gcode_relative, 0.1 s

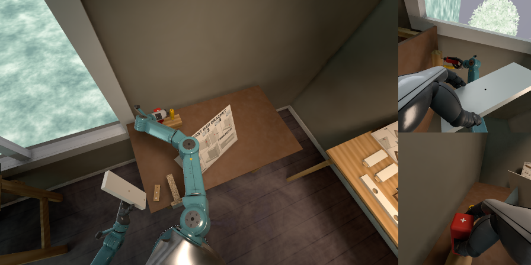R 558 -650 948, 46 -34 -82, -62 -78 -2, 40, tips 10 19 124, 24 73 126, 6 76 127. L 354 -192 1045, -29 -61 73, -57 73 38, 69, tips 15 -6 124, 21 -90 125, 4 -91 125. Base. Camera 103 -211 1910, 17 -43 -89, -87 -49 7

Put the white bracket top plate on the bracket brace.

T1 G91 G1 X0.0 Y0.0 Z0.0 A0.0 B0.0 C0.0 S45.9
T1 M100 (thumb) 0.9 -4.1 0.4
T1 M100 (index) -0.5 3.3 -0.5
T1 M100 (middle) 0.0 2.9 -0.5
T2 G91 G1 X0.0 Y0.0 Z0.0 A0.0 B0.0 C0.0 S54.5
